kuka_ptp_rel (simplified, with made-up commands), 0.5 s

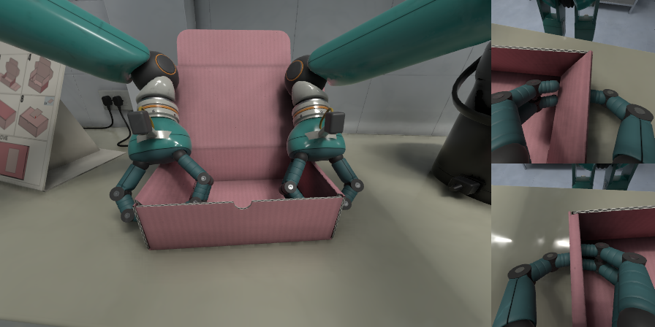R joints 89 29 -96 57 125 -101 -52, 409 -119 18, -65 -5 -76, -7 100 -2, 4, tips 0 -7 127, 12 14 130, -12 14 130. L joints 91 38 -101 69 136 -87 -47, 394 111 23, -63 -16 -76, -14 99 -9, 36, tips 0 26 128, 12 -26 129, -12 -28 130. Torso joints 488. Base. Head 0 27. Camera 199 -1 215, 89 0 -46, 0 -100 0

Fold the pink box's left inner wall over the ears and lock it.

R: PTP_REL {A1 0.13, A2 -0.04, A3 0.03, A4 -0.06, A5 0.01, A6 -0.06, A7 0.06}
R: GRIP(0.0)
L: PTP_REL {A1 -0.63, A2 0.92, A3 0.05, A4 0.24, A5 -0.45, A6 -0.24, A7 -0.88}
L: GRIP(15.1)
L: SET_thumb({thumb_x 0.0, thumb_y -3.4, thumb_z -0.6})
L: SET_index({index_x 0.0, index_y 4.5, index_z -0.8})
L: SET_middle({middle_x 0.0, middle_y 6.1, middle_z -1.3})
